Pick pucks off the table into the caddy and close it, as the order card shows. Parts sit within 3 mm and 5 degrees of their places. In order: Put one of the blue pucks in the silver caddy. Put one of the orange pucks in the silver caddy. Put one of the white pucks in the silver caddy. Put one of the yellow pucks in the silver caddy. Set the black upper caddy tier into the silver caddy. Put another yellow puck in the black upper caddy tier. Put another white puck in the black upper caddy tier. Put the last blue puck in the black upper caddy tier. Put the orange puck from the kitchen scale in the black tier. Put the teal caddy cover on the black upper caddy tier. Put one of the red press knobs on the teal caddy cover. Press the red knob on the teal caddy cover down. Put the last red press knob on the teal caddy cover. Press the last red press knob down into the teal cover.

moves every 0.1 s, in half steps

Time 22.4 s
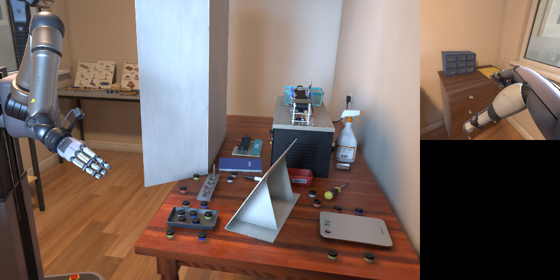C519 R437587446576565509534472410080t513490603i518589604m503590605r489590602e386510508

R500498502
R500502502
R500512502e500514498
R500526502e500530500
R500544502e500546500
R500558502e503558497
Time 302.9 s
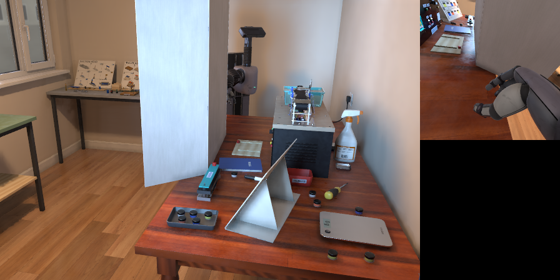C519 R539635847544581461434500425019t513518605i513562606m506536562r492533556e483631927

hold
B502500500
B510501498
B522502495
B535503493
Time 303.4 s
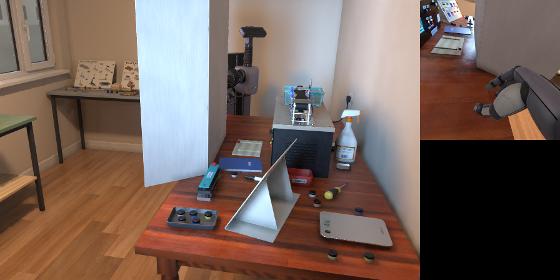C519 R541635843544581461433500426019t513518605i513562606m506536562r492533556e485631925

B545503491
B554504490
B561504488
B566504487
B567504486
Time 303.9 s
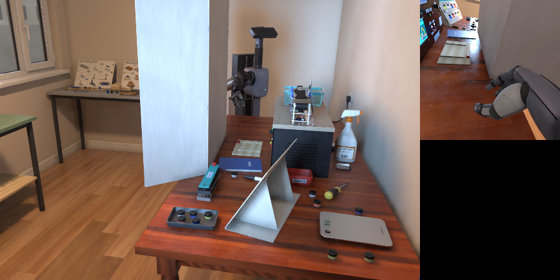C519 R553635819542581459430500429019t513518605i513562606m506536562r492533556e499631905

B566505487
B564505487
B559504488
B551504490
B540503492
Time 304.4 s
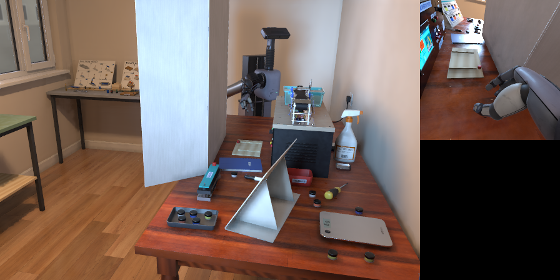C519 R564636794540581458427500432019t513518605i513562606m506536562r492533556e515631882

B529502494
B517501496
hold
hold
hold
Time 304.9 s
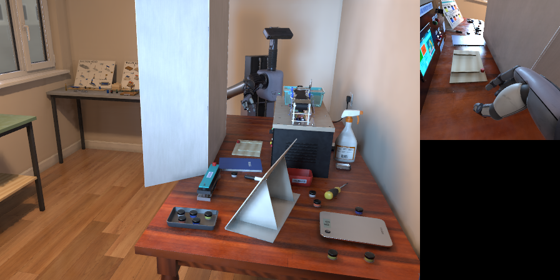C519 R565635790540581457426500432019t513518605i513562606m506536562r492533556e518631876

hold
hold
R493506480500516500500
R481512458498530500500
R474520438498544500500
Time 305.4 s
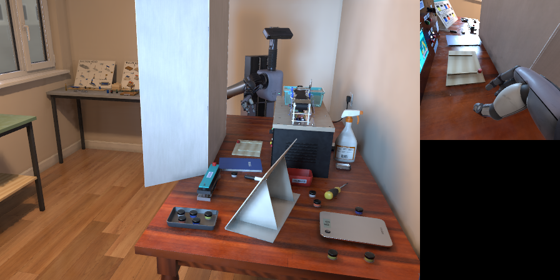C519 R564636787536581453421500439019t513518605i513562606m506536562r492533556e518630874

R470526429498550500500
R469528426498554501500
R469528426498554501500
R467528424498554501500
R465526423498554501500
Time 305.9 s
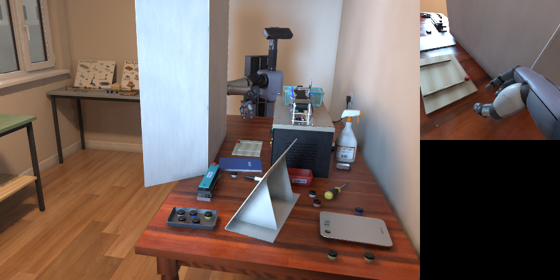C519 R557642772518580443405500469019t513518605i513562606m506536562r492533556e520613861

R465526425498556501500
R465526425498556501500
R467526424498556501500
R470528422496554499500
R474530423496554499500
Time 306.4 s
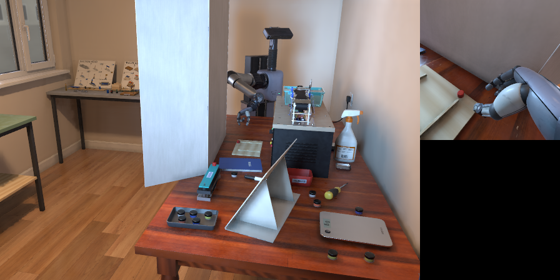C519 R549648757496580440400499506019t513518605i513562606m506536562r492533556e535592844

R475532426496554499500
R476538430498552501500
R480540439498548500500
R488530458498534500500
R495518478498520500500
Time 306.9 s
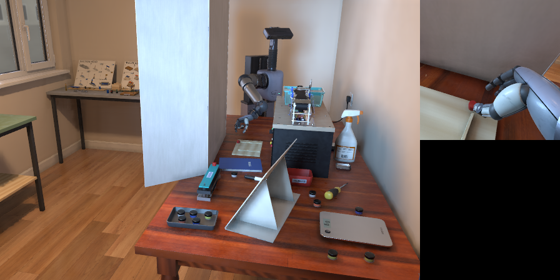C519 R544656744478579444407500536019t513518605i513562606m506536562r492533556e557595829

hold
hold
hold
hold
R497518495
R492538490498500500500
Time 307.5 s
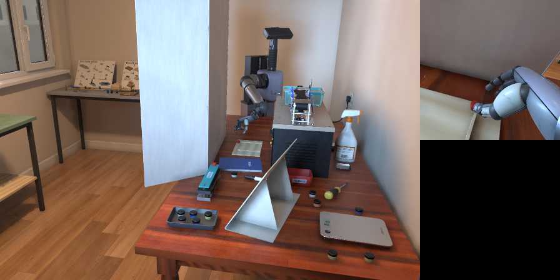C519 R544656744476579444408500539019t513518605i513562606m506536562r492533556e560597828

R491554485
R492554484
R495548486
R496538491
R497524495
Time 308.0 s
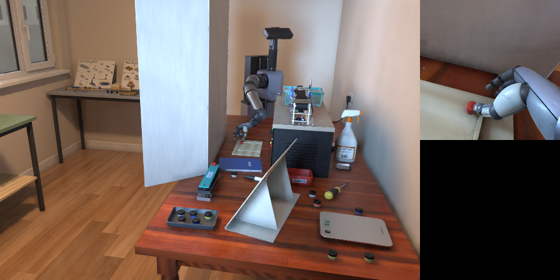C519 R543666741476579443408500539019t513518605i513562606m506536562r492533556e565606826

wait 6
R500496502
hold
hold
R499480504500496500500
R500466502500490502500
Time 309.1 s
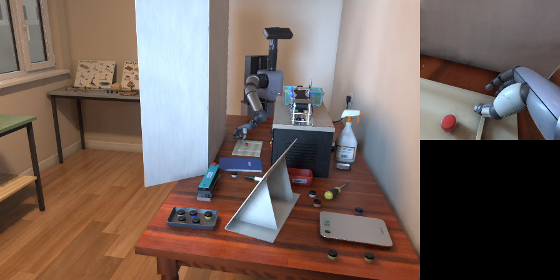C519 R542668740477579443408500538019t513518605i513562606m506536562r492533556e566607826

R500456500500480502500
R504458499500468500500
R512462493500460500500
R517470490500456500500
R523478483500454500500
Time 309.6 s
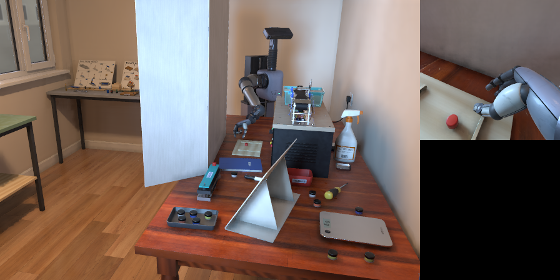C519 R543660739488579439402500520019t513518605i513562606m506536562r492533556e557599829

R526486480500454500500
R527492476500454500500
R529494476500454500500
R529496476500454500500
R528498478500456500500
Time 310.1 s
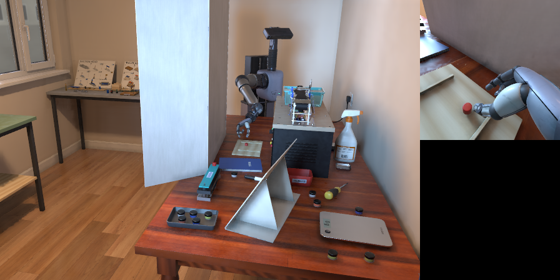C519 R549659734506579439401500489019t513518605i513562606m506536562r492533556e552597831

R520498484500468500500
hold
R505496497
hold
hold
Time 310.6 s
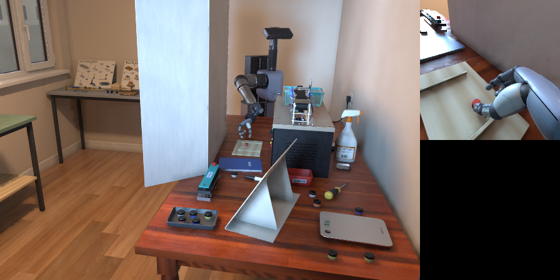C519 R552659732515579441403500475019t513518605i513562606m506536562r492533556e551597832

hold
R503514497498500500500
R504532491
R505542487
R505542487
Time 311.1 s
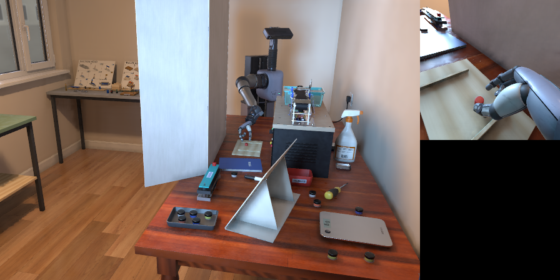C519 R552664730515579440403500475019t513518605i513562606m506536562r492533556e553599831

R505536489
R504528493
R503520497
hold
hold
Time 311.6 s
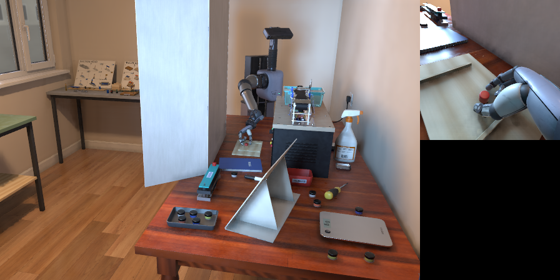C519 R553668729515579440403500475019t513518605i513562606m506536562r492533556e557603829

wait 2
Rt500506500i500494500
hold
Rt500506500i500494500
Rt499505500i500494500
Rt500505500i501494500
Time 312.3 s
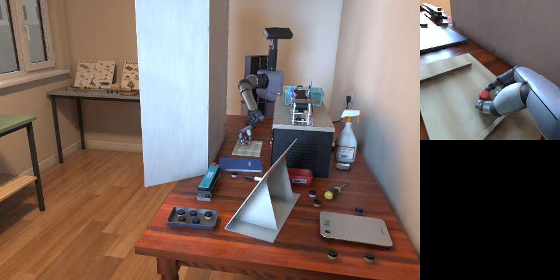C519 R553669729515579440403500475009t513524605i513555606m506536562r492533556e557603829

Rt500505500i501493500
Rt500503499i501496499
Rt500509497i501491497m500500498r500501498
Rt501515495i502486495m500500497r500500497
Rt501516494i502485494
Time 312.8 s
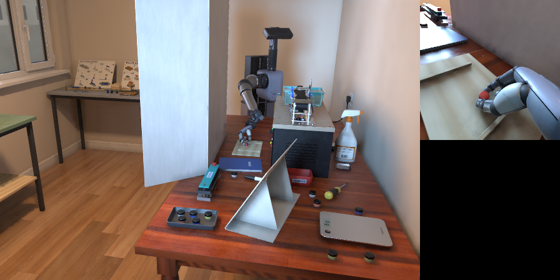C519 R553669729515579440403500475005t513526605i513551606m506536561r492534554e557603829

R502482507500498498500t501510497i501491497m500500497r500500498
R503456513500496498500t501507498i501493498r500500498
R505434536500490500500m500500497r500500498
R509422570500482500500t501508498r500500498
R516422603500474500500m500500497r500500498e369460587
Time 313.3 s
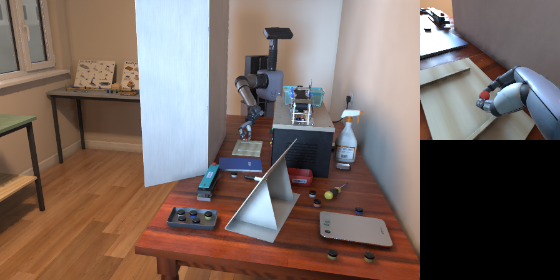C519 R553661733518579441404500471005t513526604i513552606m506537557r492534551e550597832

R523428625500470500500t501510497i502491497r500500498e356494609
R528434637500468500500t501511497i502489496m500500498r500501498e356544623
R533438640500468500500t501513496i502487495m500501498
R536442639500468498500t502515495i502486495r500501499
R536442639499468498500t502517494i502485494r500501499
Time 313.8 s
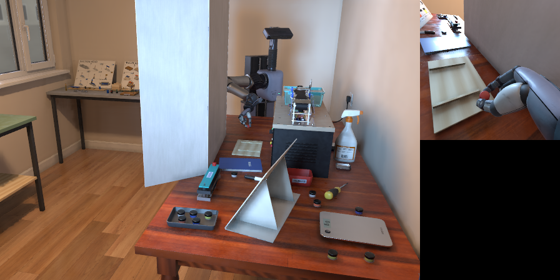C519 R557649758529579446412500453005t513526604i513551605m506537554r492535548e523604855

R534442638498468500500i502484494
R527442641498468501500m500500499r500501499
R523444633500470502500
R517450622500474502500
R514462594501480502500
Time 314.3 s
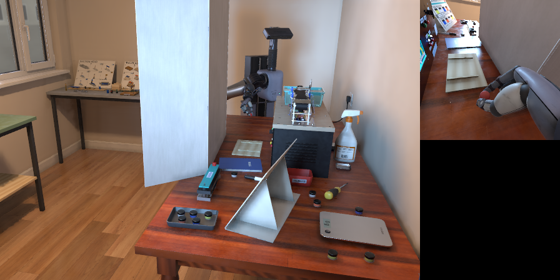C519 R563638784540578452423500436005t513527604i513551605m506538553r492536547e518630875

R508478560
R505490530
Rt502514495i502487495
R501498504500498500500t502509497i502492497
Rt502507498i501493498
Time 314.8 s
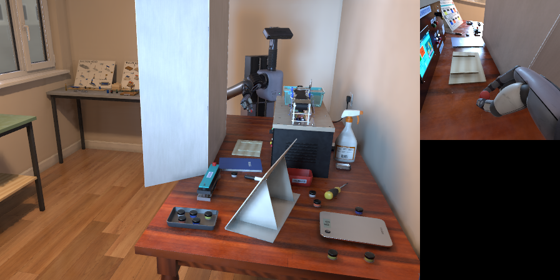C519 R564635791541579455426500432005t513527604i513551605m506538552r492536547e518633879

R502498500
Rm500500501
B497500499
B489501498
B477502495
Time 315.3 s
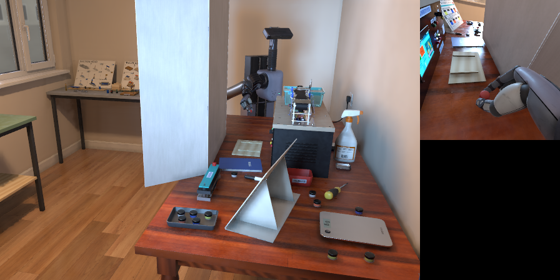C519 R563636792541579455426500432006t514526604i513552605m506538553r492536547e517633881

B464504493
B453505490
B445505488
B439506487
B434507486
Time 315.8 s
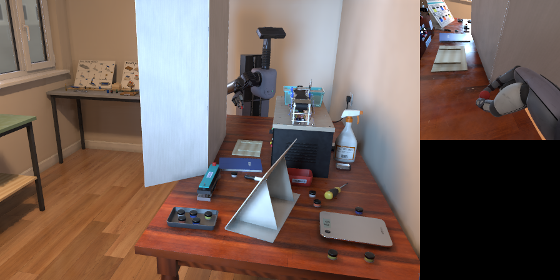C519 R549635818540579453424500435006t514526604i513552605m506538553r492536547e507633908

B433507486
B434507486
Rt500507499 B438506487
B444506488
B452505489
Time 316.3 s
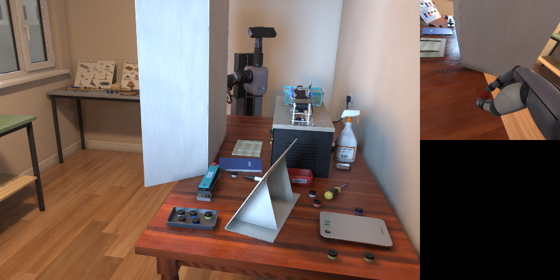C519 R532635853538579451421500439006t513526605i513552605m506538553r492536547e495633944

B462504491
B473502494
B486501497
B495497499
B496490498
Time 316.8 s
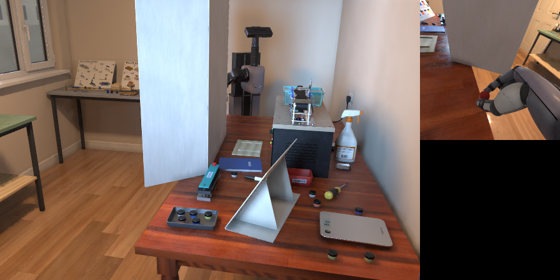C519 R526635866537579450420500440006t513526605i513552605m506538553r492536547e490633958

B491479496
B486468493
B481459490
B477452488
B474445487
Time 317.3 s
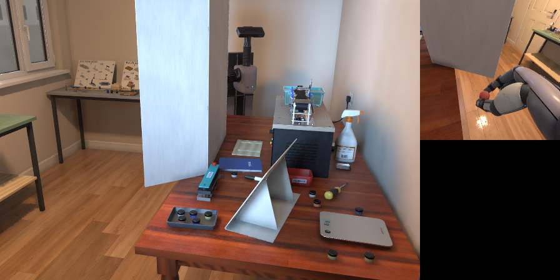C519 R504635868535579449418500443006t513526605i513552605m506538553r492536547e470634962

B473441487
B471438486
B471438485
B471439485
B473443487
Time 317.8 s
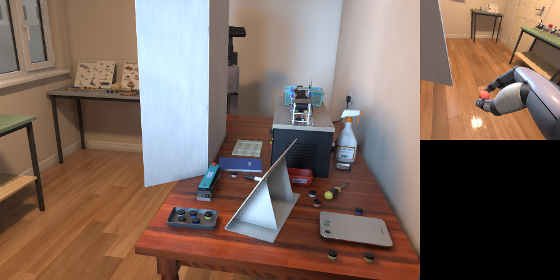C519 R462635876533579448415500447006t513526605i513552605m506538553r492536547e434634972

B476448488
B479455489
B483463491
B487472494
B492483496
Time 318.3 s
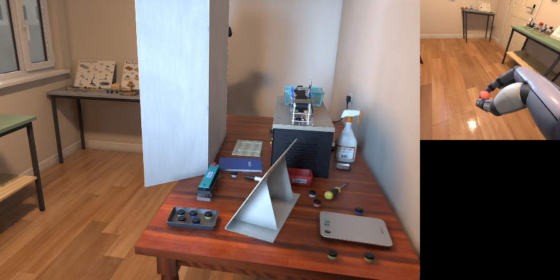C519 R433635883531579446413500450006t513526605i513552605m506538553r492536547e409633979

B497493498
B502496500
B506493501
B510487501
B513481501
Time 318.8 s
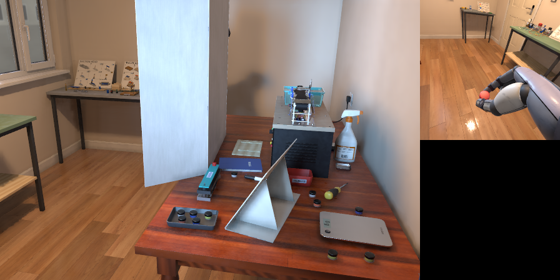C519 R430635881530579446413499450006t513526605i513552605m506538553r492536547e405634977

B517475502
B520470503
B524466503
B527462503
R502500499 B530457503
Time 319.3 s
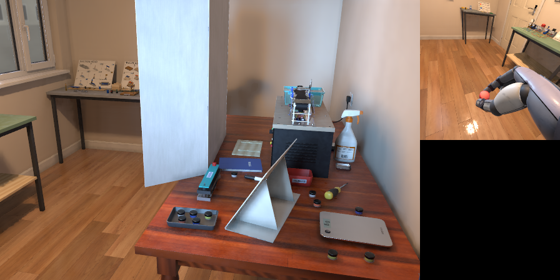C519 R418635866531579447414500449006t513526605i513552605m506538553r492536547e392634962

B532453503
B535450504
B537447504
B539444504
B541442505
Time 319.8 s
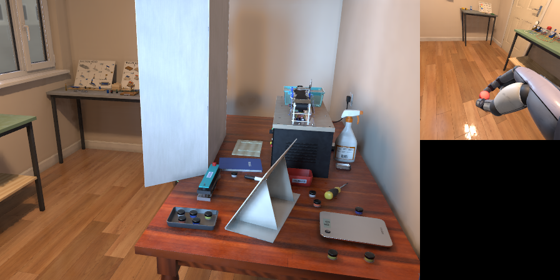C519 R398635840532579447414500448006t513526605i513552605m506538553r492536547e371634936

B542440505
B543439505
B543438505
Rt500508497 B543438505
B543437505
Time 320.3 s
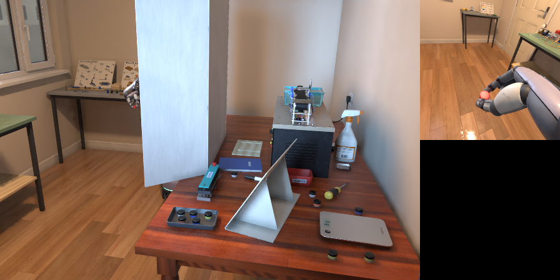C519 R375635809533579448415500447006t513526605i513552605m506538553r492536547e347633904

B543438504
B543439504
B541441505
B540443505
B538446504
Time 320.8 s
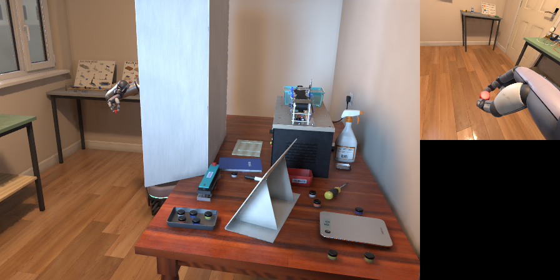C519 R353635777534579448416500445006t512526604i513552605m506538553r492536547e323633872

B536449504
B533452504
B530456503
B528460503
B525464503
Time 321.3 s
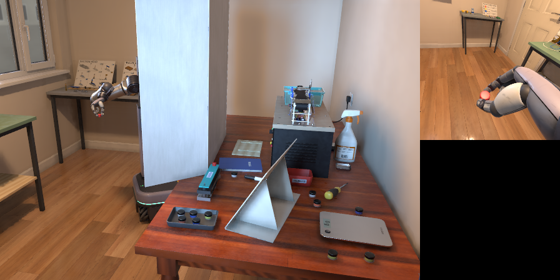C519 R336635753534579449417500444006t512526604i513552605m506538553r492536547e305633847

B522469502
B518474502
Rt502508498 B515479502
B511484501
B507490501
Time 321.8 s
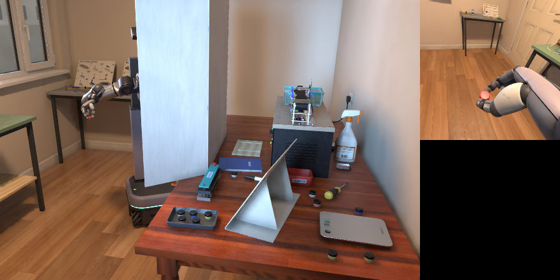C519 R328635740535579449417500444006t513526604i513552605m506538553r492536547e296633834

B503495501
B502497502
B505493505
B511486511
B516480517
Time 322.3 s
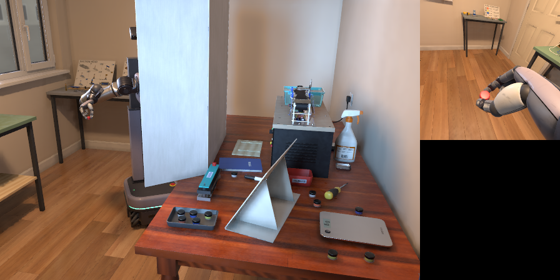C519 R327635736535579449418499442006t513526604i513552605m506538553r492536547e293634828

B521474522
B525468526
B529463531
B533458535
B537454538
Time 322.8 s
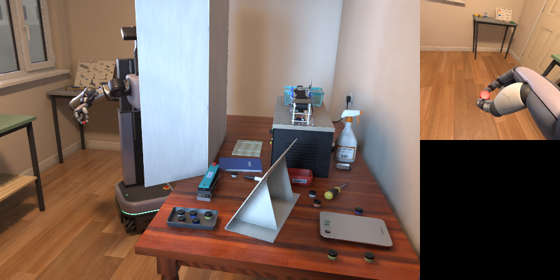C519 R329635711540579453425500434006t513526604i513552605m506538553r492536547e286634800

B540451541
B543448544
B545446546
B546444547
B547443548
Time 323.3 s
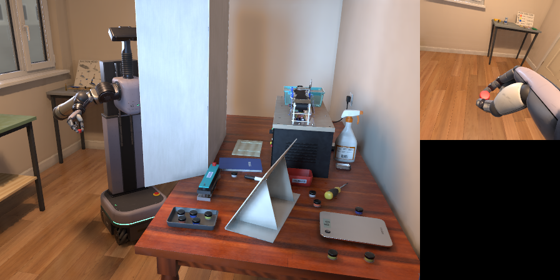C519 R337635672547579460436500423006t513526604i513552605m506538553r492536547e280633753

B547443549
B547444549
B546445547
B544446545
B542448543
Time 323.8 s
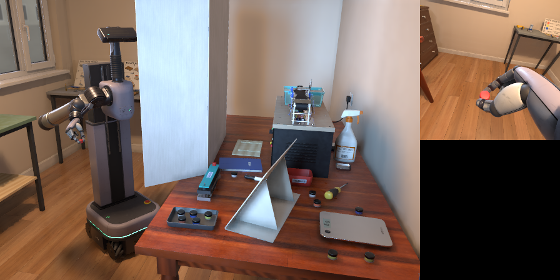C519 R353635632553579469450500413006t513526604i513552605m506538553r492536547e283633703

B539452541
B536456538
B533460534
B529464530
B524469526
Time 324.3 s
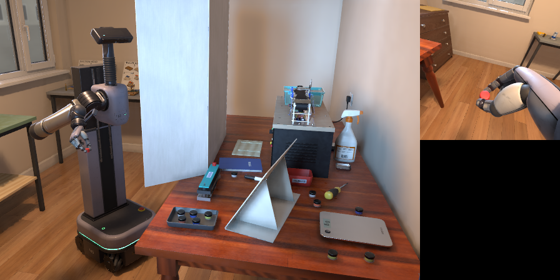C519 R370635604557579477462500407006t513526604i513552605m506538553r492536547e291633665

B519475521
B515481516
B510487510
B505494505
B501496503
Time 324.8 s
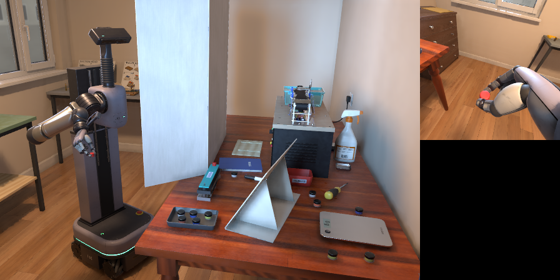C519 R377635593558579480467500405006t513526604i513552605m506538553r492536547e295633650

B500493505
B501486509
B503478514
B504470520
B505464524
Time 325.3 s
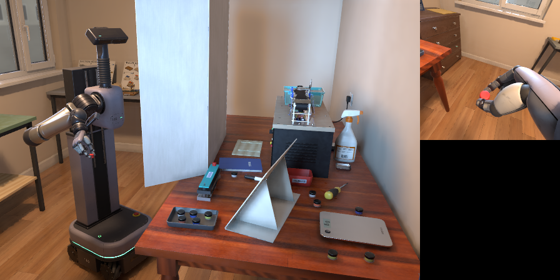C519 R379635588559579482471500404006t513526604i513552605m506538553r492536547e295634640

B505458528
B506452532
B508446536
B509442539
B509438542
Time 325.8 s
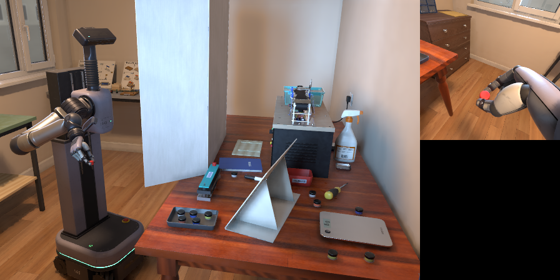C519 R385635568561579489483500401006t513526604i513552605m506538553r492536547e295634611

B510434544
B511430546
B511428548
Rt500507498 B511427550
B511426550
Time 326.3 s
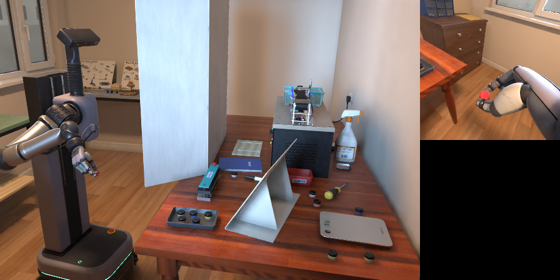C519 R398635542562579500500500400006t513526604i513552605m506538553r492536547e302634569

B511426550
B512426550
B512427549
B511429547
B510432546
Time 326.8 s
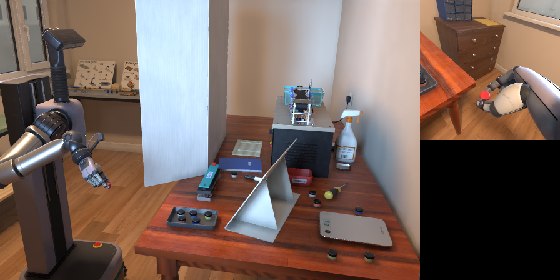C519 R416635518561579511518500402006t513526604i513552605m506538553r492536547e317633527

B510435544
B509439541
B508443538
B507448535
B506454531
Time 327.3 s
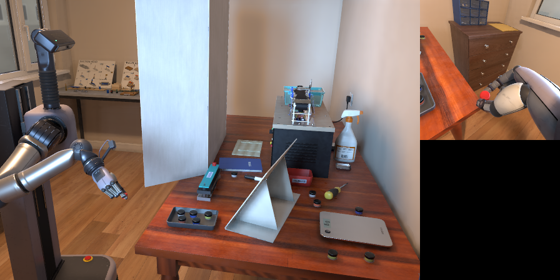C519 R434635501558579520532500405006t513526604i513552605m506538553r492536547e335633495

B505460526
B504467522
B504473518
B503480514
B501487509
